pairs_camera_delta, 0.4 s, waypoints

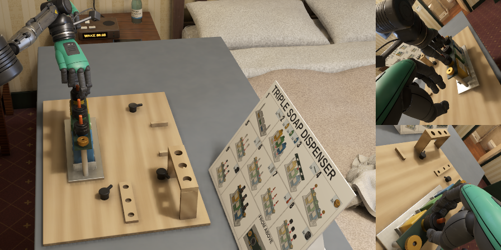R -292 -93 1446, -9 84 53, 54 49 -68, 28, tips 15 24 124, 23 65 125, 6 67 125, -10 43 56, -22 42 51. L -357 -236 1557, 14 93 35, -38 -28 88, 20, tips 15 -29 125, 24 -64 125, 6 -64 126, -10 -40 66, -21 -39 59. Base. Camera 902, 4 -82 -56

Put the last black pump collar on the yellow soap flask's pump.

R: position x=+0 y=+1 z=+1 rotation rx=+0.0 ry=-0.1 rz=+0.0 grip=+6 thumb thumb_x=+0 thumb_y=-3 thumb_z=+0 index index_x=+0 index_y=+4 index_z=+1 middle middle_x=+1 middle_y=+4 middle_z=+0 ring ring_x=+1 ring_y=-1 ring_z=+1 little little_x=+1 little_y=-1 little_z=+1 | L: position x=+0 y=+0 z=+0 grip=-1 thumb thumb_x=+0 thumb_y=+0 thumb_z=+0 middle middle_x=+0 middle_y=+0 middle_z=+0 ring ring_x=+0 ring_y=+0 ring_z=+0 little little_x=-1 little_y=+0 little_z=-1 | base forward=+0 left=+0 turn_left=+0.0
